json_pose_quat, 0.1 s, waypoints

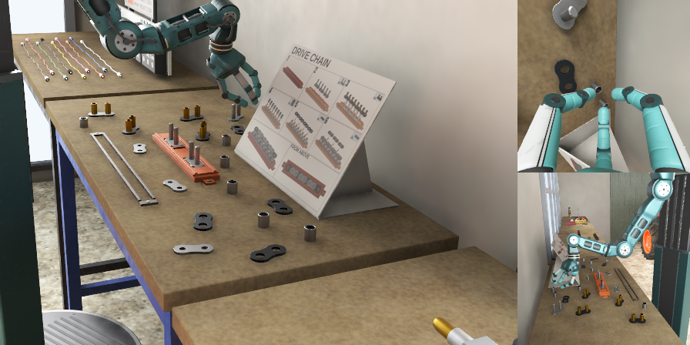R 530 -266 93, 42 -40 -81, 29 -79 54, 29, tips 0 -23 153, 20 12 152, -19 11 152. Base. Camera -909 -1297 551, 77 53 -35, 58 -81 4
{"arm": {"position": [0.530, -0.266, 0.093], "rotation": [0.254, 0.931, 0.200, 0.171], "gripper": 0.029, "thumb": [0.000, -0.023, 0.153], "index": [0.020, 0.012, 0.152], "middle": [-0.019, 0.011, 0.152]}, "base": [0.000, 0.000, 0.000]}

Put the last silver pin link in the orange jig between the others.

{"arm": {"position": [0.563, -0.224, 0.088], "rotation": [0.123, 0.977, -0.085, 0.152], "thumb": [0.000, -0.024, 0.152]}}
